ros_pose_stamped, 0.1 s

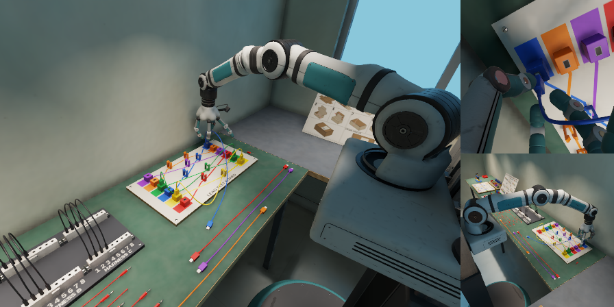R 738 -270 838, 0 0 -100, -9 100 0, 27, tips 0 -16 146, 110 -35 130, 13 18 147, -16 22 146, -74 -24 147. Base. Camera 162 532 1367, 41 -74 -54, -85 -52 7
pose: {position: {x: 0.7378, y: -0.2703, z: 0.8382}, orientation: {x: -0.045, y: 0.999, z: 0.001, w: 0.001}}
gripper: {position: 0.0271}
thumb: {thumb_x: 0.0000, thumb_y: -0.0157, thumb_z: 0.1462}
index: {index_x: 0.1102, index_y: -0.0354, index_z: 0.1303}
middle: {middle_x: 0.0132, middle_y: 0.0179, middle_z: 0.1470}
ring: {ring_x: -0.0156, ring_y: 0.0217, ring_z: 0.1463}
little: {little_x: -0.0745, little_y: -0.0242, little_z: 0.1466}
base: {forward: 0.0000, left: 0.0000, turn_left: 0.000}

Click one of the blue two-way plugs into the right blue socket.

pose: {position: {x: 0.7381, y: -0.2700, z: 0.8380}, orientation: {x: -0.045, y: 0.999, z: 0.001, w: 0.001}}
gripper: {position: 0.0223}
thumb: {thumb_x: 0.0000, thumb_y: -0.0127, thumb_z: 0.1462}
index: {index_x: 0.1114, index_y: -0.0358, index_z: 0.1292}
middle: {middle_x: 0.0112, middle_y: 0.0149, middle_z: 0.1460}
ring: {ring_x: -0.0136, ring_y: 0.0177, ring_z: 0.1463}
little: {little_x: -0.0750, little_y: -0.0247, little_z: 0.1464}
